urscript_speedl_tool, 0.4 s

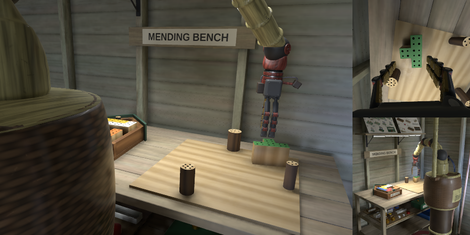R 328 265 881, -2 100 0, -17 0 -98, 93. Base. Camera 1240, 1 26 97, 100 -3 0

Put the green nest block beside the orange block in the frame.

speedl(in_tool([0.035, 0.005, 0.010, 0.00, 0.00, 0.00]), a=5)
rq_move(75)
set_base([0.000, 0.000, 0.000])
